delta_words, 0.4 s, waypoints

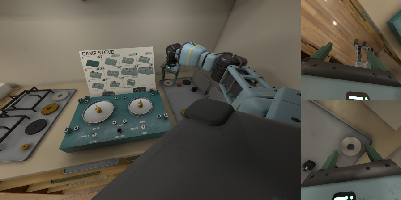R 137 432 627, -2 100 -1, -82 -1 58, 82. L -429 232 -84, 0 100 0, 76 0 65, 110. Base. Head -41 46. Camera 476, 0 72 70, 100 0 0

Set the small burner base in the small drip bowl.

R down 25 tipaway 1 L right 0
